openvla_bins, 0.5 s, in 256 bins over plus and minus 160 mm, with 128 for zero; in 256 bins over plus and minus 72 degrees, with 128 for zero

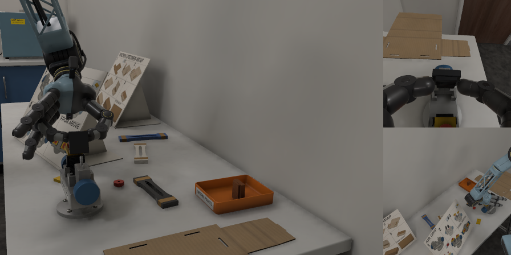R -237 23 795, 31 72 -62, -92 6 -39, 29, tips 0 -29 159, 30 108 170, 0 24 161, -30 95 176. Base. Camera 399, 2 -97 -26

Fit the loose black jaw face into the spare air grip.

127 149 134 138 124 129 24 128 128 128 128 128 128 128 128 128 128 128 128 128 128 128
